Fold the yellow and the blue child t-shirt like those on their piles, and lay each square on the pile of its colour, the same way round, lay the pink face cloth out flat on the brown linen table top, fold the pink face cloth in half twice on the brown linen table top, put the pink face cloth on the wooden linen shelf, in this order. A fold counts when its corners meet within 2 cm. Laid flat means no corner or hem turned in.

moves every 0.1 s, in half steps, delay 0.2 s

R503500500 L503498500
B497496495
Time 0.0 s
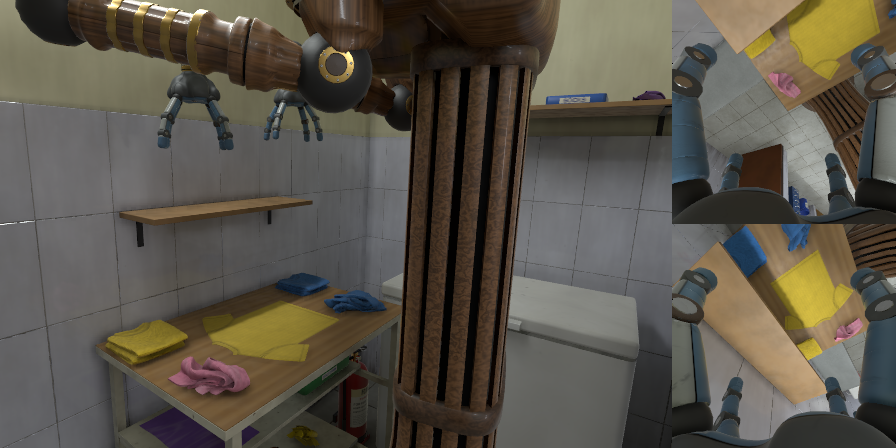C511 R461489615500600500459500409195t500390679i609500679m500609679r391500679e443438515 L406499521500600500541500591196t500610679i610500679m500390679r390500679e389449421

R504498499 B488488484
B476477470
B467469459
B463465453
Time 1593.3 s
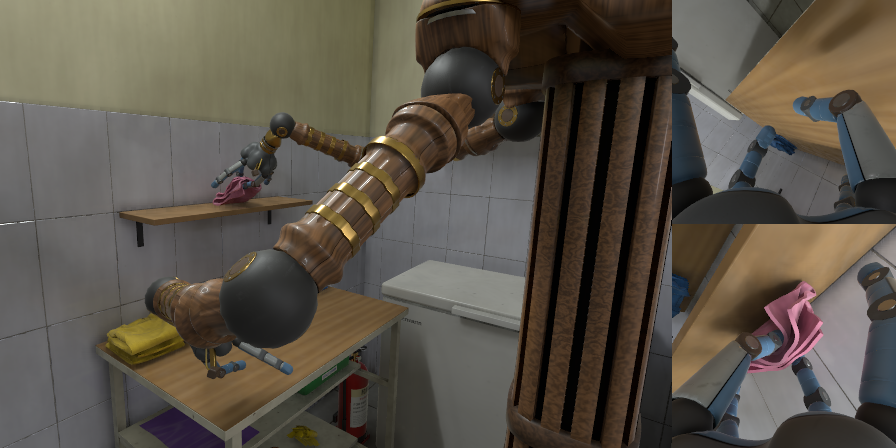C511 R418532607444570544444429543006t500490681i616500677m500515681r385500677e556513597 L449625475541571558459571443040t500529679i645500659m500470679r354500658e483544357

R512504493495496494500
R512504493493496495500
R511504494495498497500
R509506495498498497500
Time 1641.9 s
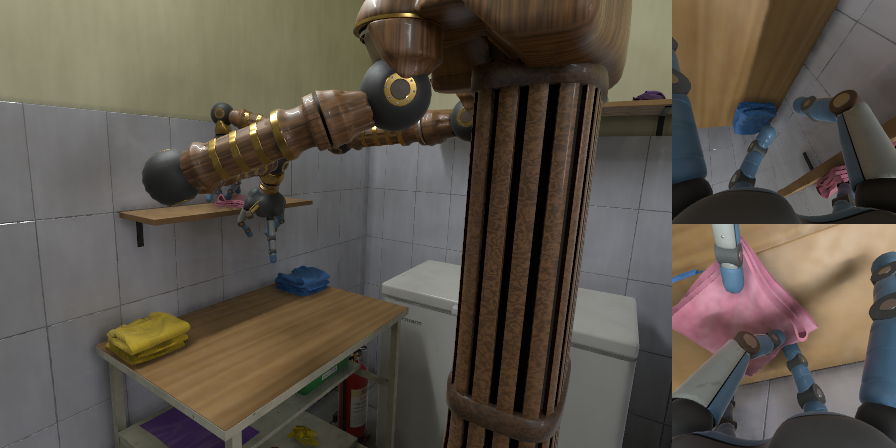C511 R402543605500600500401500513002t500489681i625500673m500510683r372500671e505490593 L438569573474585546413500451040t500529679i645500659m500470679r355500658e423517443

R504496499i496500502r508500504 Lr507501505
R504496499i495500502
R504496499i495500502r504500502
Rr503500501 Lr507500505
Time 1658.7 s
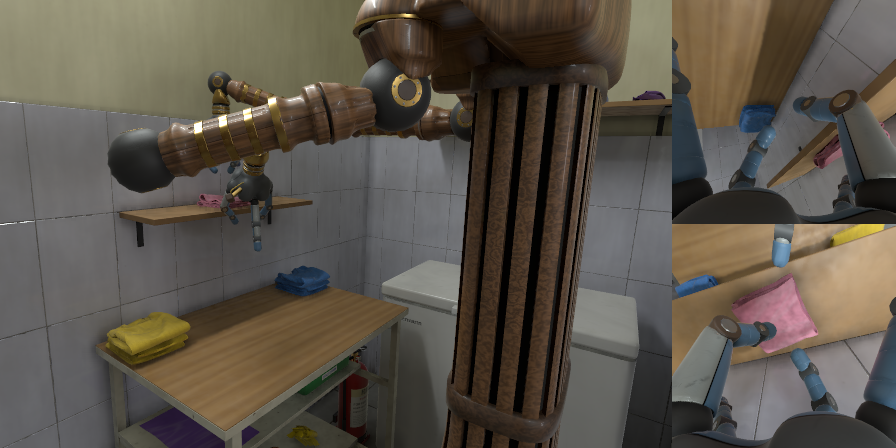C511 R402519597500600500401500513034t500473679i646500657m500527679r356500660e503477593 L433555551476585546411500454040t500529679i645500659m500470679r354500657e420509419

L522496473
L520496474
L520496477
L518498481
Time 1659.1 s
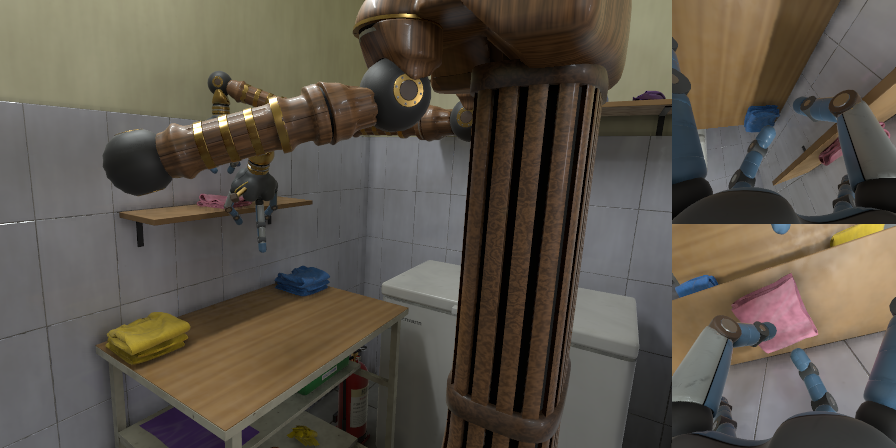C511 R402519597500600500401500513034t500473679i646500657m500527679r356500660e503477593 L437554544476585546411500454040t500529679i645500659m500470679r354500657e421509414

L511498489
hold
L503498500
hold
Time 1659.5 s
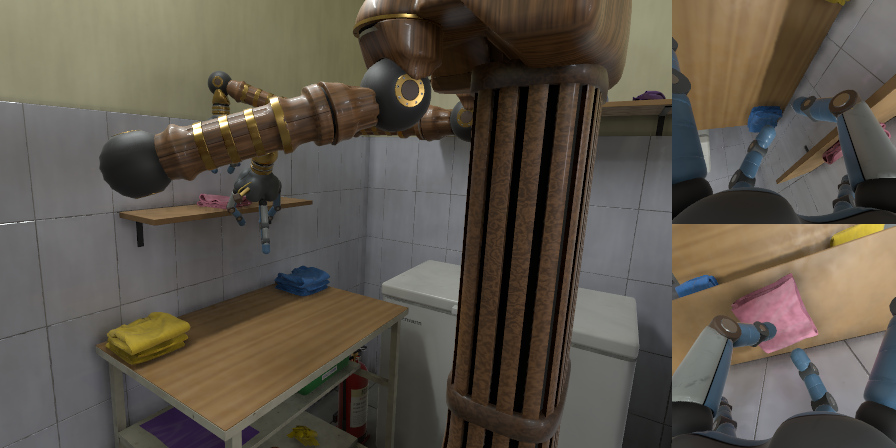C511 R402519597500600500401500513034t500473679i646500657m500527679r356500660e503477592 L440554541477585546411500454040t500529679i645500659m500470679r354500657e422510412

R507498499t500498500m500502500 Lt500502500m500499500
R519494498500502503500t500492500m500508500 L504498499t500508500m500493500
R532490495501502504500t500487500m500513500 L503500498500498500500t500513500m500487500
R542490495501502504500t500484500m500517500e527508540 L506500498t500517500m500483500
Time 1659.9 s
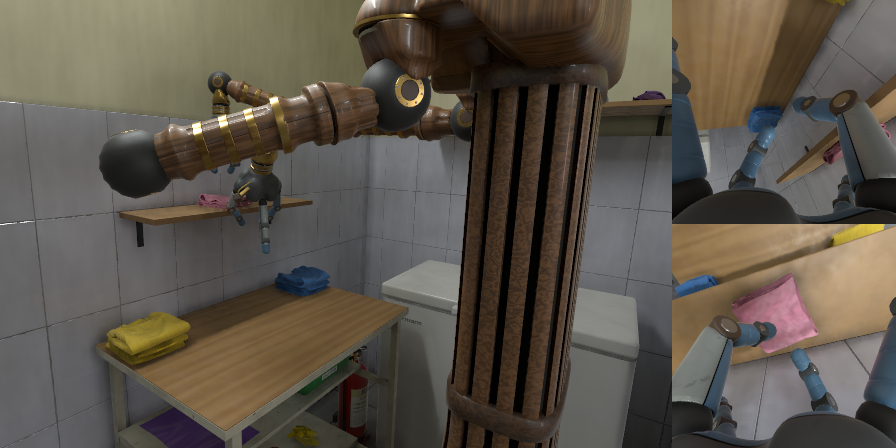C511 R403519597500600500401500513036t500472679i646500657m500528679r356500660e505478594 L439554541477586546411500454042t500531679i645500659m500469679r354500657e422510412

R546490494500504503500t500483500m500518500e535496544 L506500498501498502500t500517500m500481500
R548490496498504504500t500482500m500519500e539494546 L503500498t500518500m500481500
R551490493498504504500t500482500m500519500e544496546 L502502496501498502500t500518500m500481500
R553492493498504504500t500482500m500519500e543494545 L503502495501496502500t500518500m500481500
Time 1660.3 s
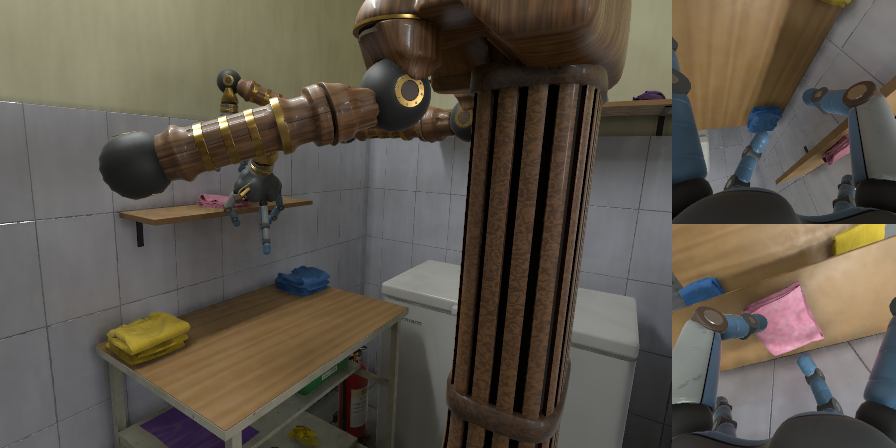C511 R411517596496600502401496516074t500453679i646500657m500546679r356500660e514480606 L440554540476585546412500453080t500550679i645500659m500451679r354500657e422510411

R556494494498504504500t500482500m500519500e546488545 L503502495501496502500t500517500m500481500
R557494495498504504500t500482500m500519500e553480547 L505500496501498502500t500517500m500481500
R562496497498504504500t500482500m500519500e557470547 L505502496501498502500t500518500m500481500e502504503
R564496498498504504500t500483500m500519500e562460546 L503502495501496502500t500518500m500481500e500502497
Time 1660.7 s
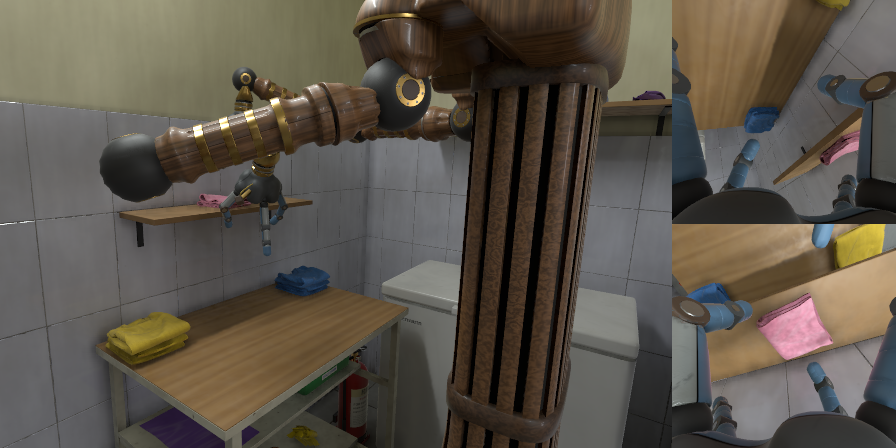C511 R422516595492600502402492519119t500430679i646500657m500569679r356500660e526478618 L439555539474584547413500451125t500573679i645500659m500428679r354500657e423512410

R566498499498504504500t500483500m500519500e559470540 L503502495501496502500t500517500m500482499e500502497
R568500499498504504500t500486500m500519499e556492535 L503500495501498502500t500515500m500482499
R568506499500506503500t500485500m500518499 L503502495501498502500t500515500m500482499
R570512501500506503500t500487500m500515499 L503502495501496502500t500509501
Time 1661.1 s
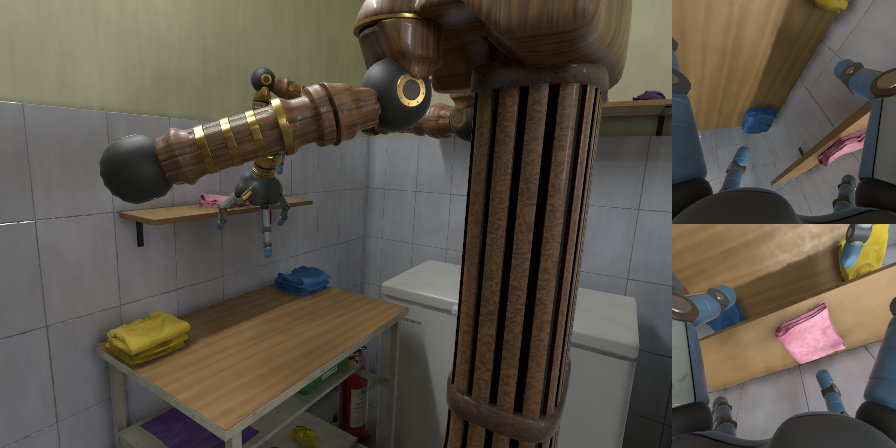C511 R435516594488599503403488522165t500408679i646500657m500592680r356500660e541472628 L440555538472584547414500449170t500595679i645500659m500405679r354500657e423512409

R572516504498504501500 L503502495501496502500t500507500m500494500
R573520506498504501500t500494500 L503502495502496503500t500504499
R573524506500504503500t500496499 L505502493t500503499
R572528504500504503500t500498500e564524523 L504502492503496500500
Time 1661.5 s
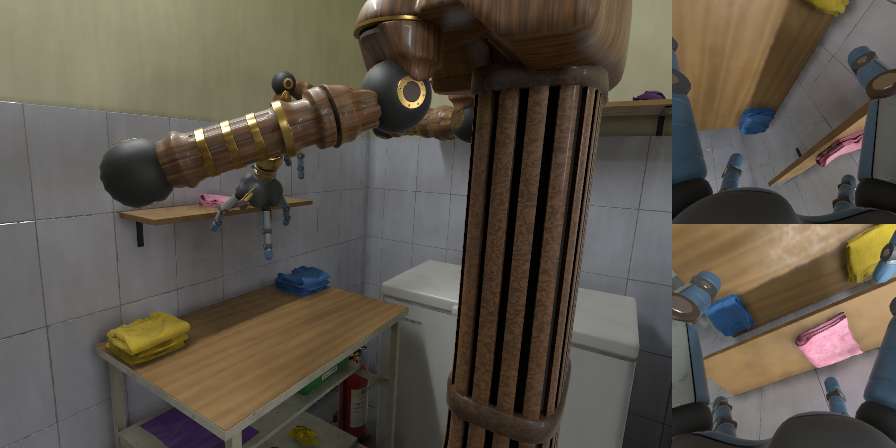C511 R450519595486599504405485526195t500393679i646500657m500610678r356500660e554477634 L440556537470583547415499447196t500608680i645500659m500390679r354500657e424514408

R571530505500504503500 L502502493503496500500
R567530508500504503500 L502504493501496502500
R563532509500504500500 L502504493501496502500
R557532508500506500500 L502502493502496503500
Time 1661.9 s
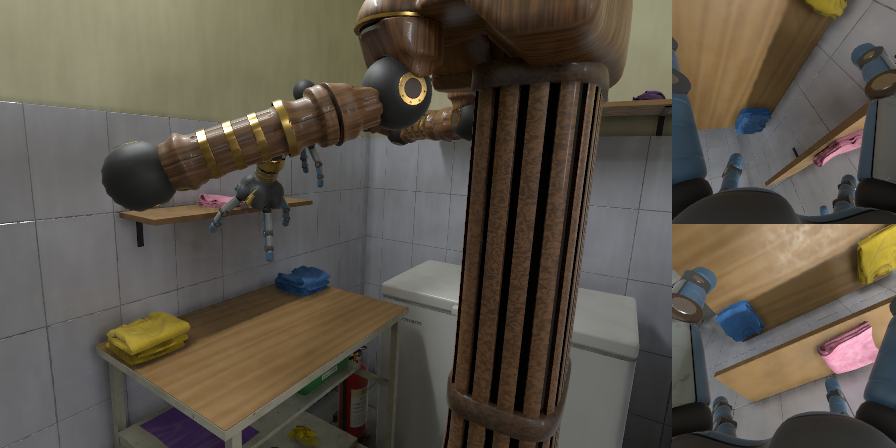C511 R466525596482598505406481529195t500390679i646500657m500610679r356500660e570483639 L440557536468582548417500445196t500610679i645500659m500390679r354500657e425515406

R553534506500504503500 L502502493
R551536506501504502500 L504502492501498502500
R551538506501504502500e552524505 L502502493501496502500
R548542506 L501502492501496502500
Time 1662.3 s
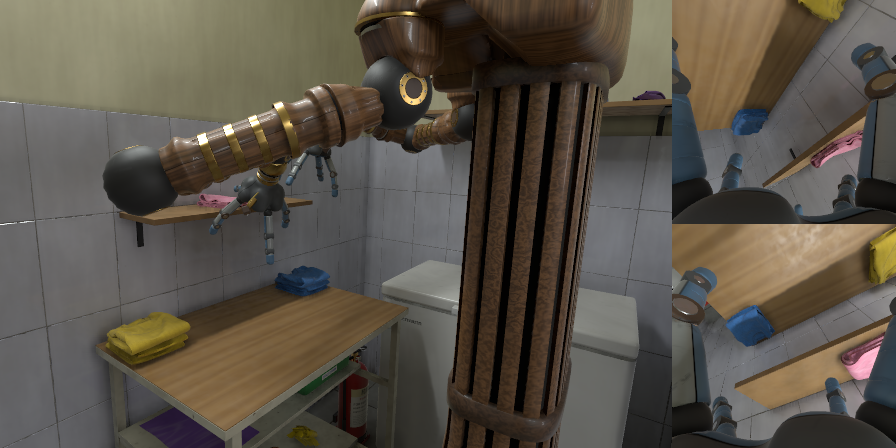C511 R478533598480598506407479532195t500390679i646500657m500610679r356500660e582490641 L440558534466580548418499443196t500610679i645500659m500390679r354500657e426517405

R545544505501502502500 L501502492503496500500
R542546505501504502500 L502502493
R541548506501504502500 L502502493502498503500
R538550506 L502502493502496503500
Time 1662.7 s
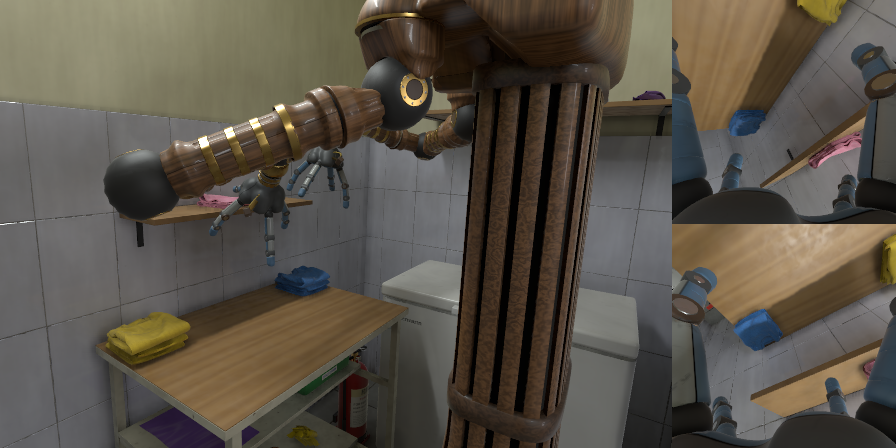C511 R488543600479597508409477534195t500390679i646500657m500610679r356500660e594497641 L440559533464580549420500440196t500610679i645500659m500390679r354500657e427518403

R535550505500502500500e541528493 L502502493
R532548505500504503500 L502502493501498502500
R529548505 L502502493501498502500
R525546503501502502500 L503502495501496502500
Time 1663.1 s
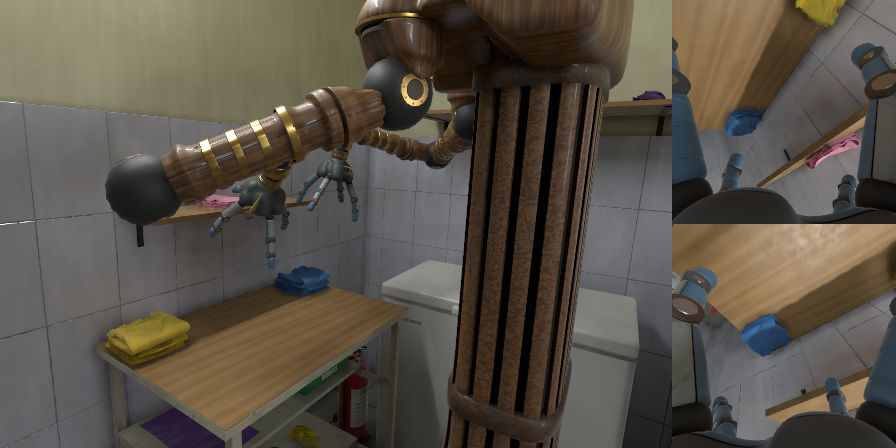C511 R495554602478597509410476536195t500390679i646500657m500610679r356500660e605504639 L440559532462578549421499439196t500610679i645500659m500390679r354500657e428520402

R524546504501502502500 L501500494
R522544505501502502500 L501500494501498502500
R520540502501502502500e525520490 L501502494
R517536502e518516491 L501502494503498500500
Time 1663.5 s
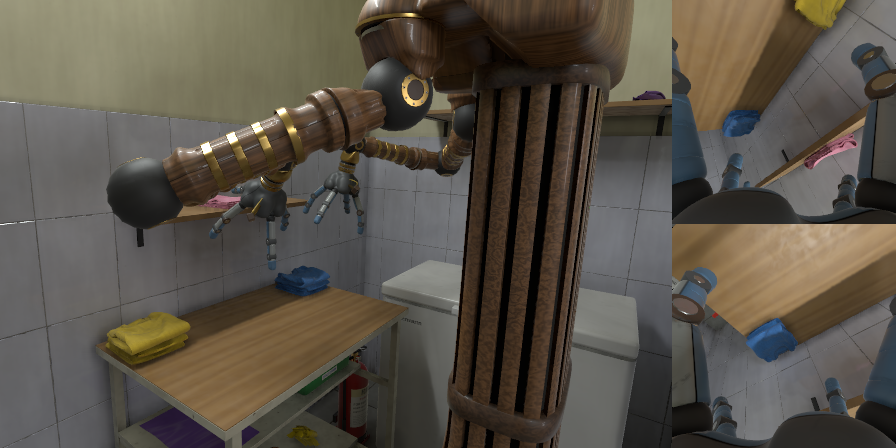C511 R501565603476597509411475537195t500390679i646500657m500610679r356500660e613512636 L440560531460577549422499437196t500610679i645500659m500390679r354500657e428521402

R514532502500502500500e517516492 L501500494
R508520501
R504506499
hold
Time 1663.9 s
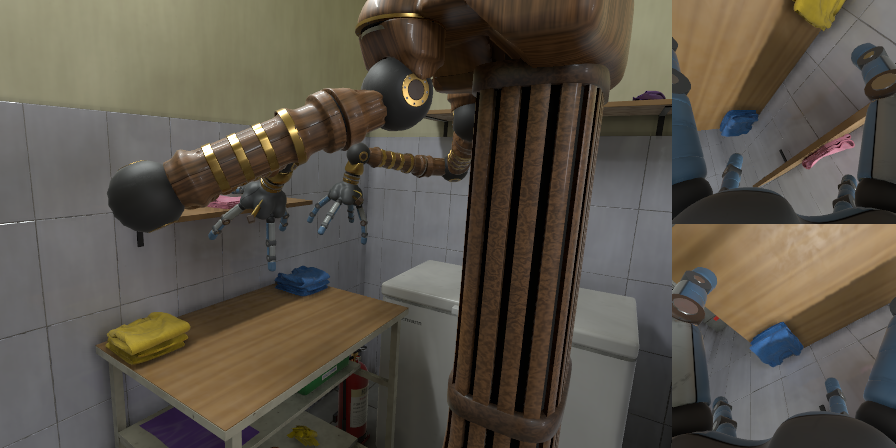C511 R504573604476597510411474538195t500390679i646500657m500610679r356500660e617514635 L440560530459577549423500436196t500610679i645500659m500390679r354500657e429522401

hold
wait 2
R500498497 L502498496
R499498498
hold
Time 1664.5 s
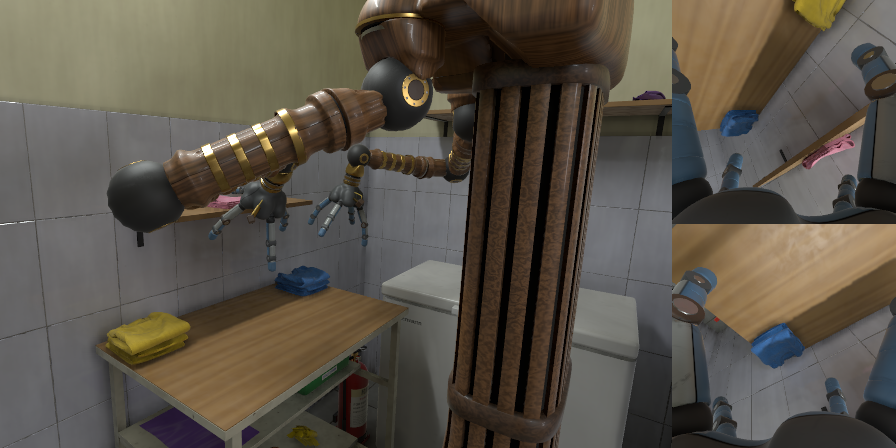C511 R504573604476597510411474538195t500390679i646500657m500610679r356500660e617515635 L440560530459577549423500436196t500610679i645500659m500390679r354500657e429522401

R500498497
hold
hold
hold
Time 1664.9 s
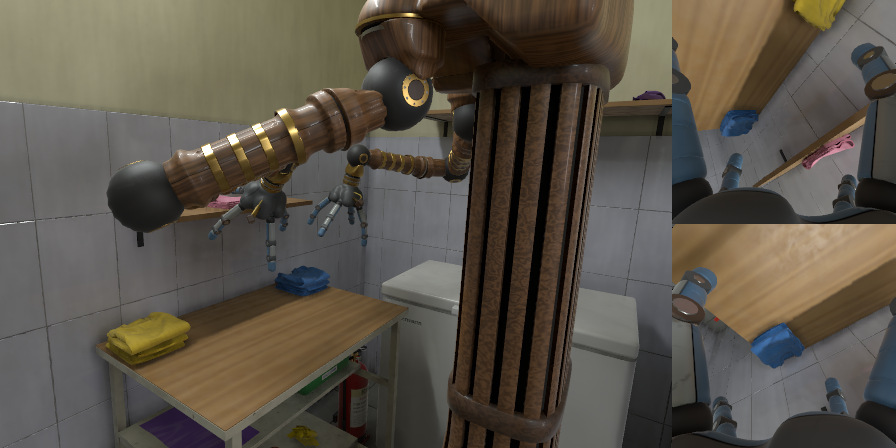C511 R503573604476597510411474538195t500390679i646500657m500610679r356500660e617514635 L440560530459577549423500436196t500610679i645500659m500390679r354500657e429522401

hold
hold
hold
hold
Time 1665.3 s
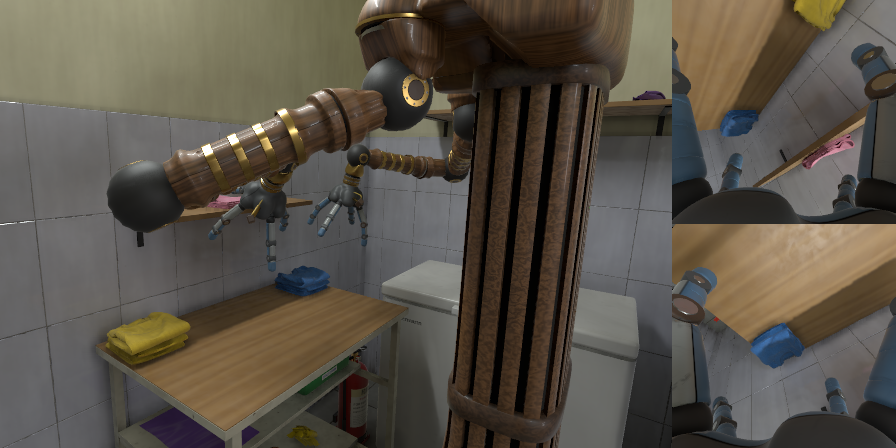C511 R503573604476597510411474538195t500390679i646500657m500610679r356500660e617514635 L440560530459577549423500436196t500610679i645500659m500390679r354500657e429522401

hold
hold
hold
hold
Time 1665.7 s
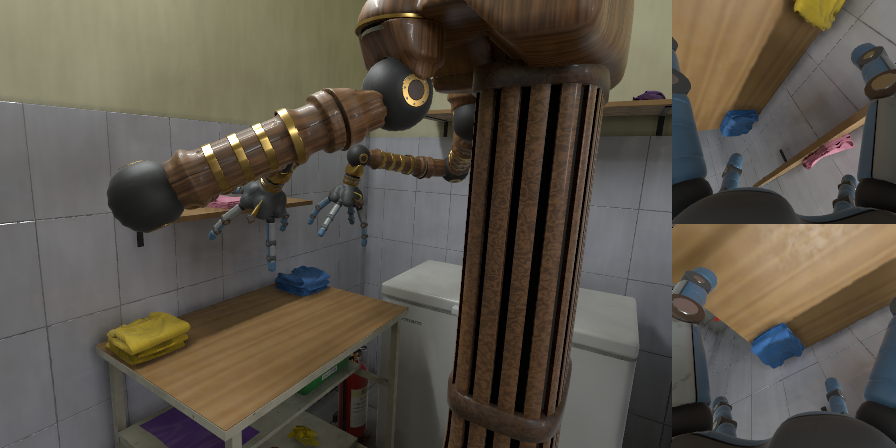C511 R503573604476597510411474538195t500390679i646500657m500610679r356500660e617514635 L440560530459577549423500436196t500610679i645500659m500390679r354500657e429522401

done
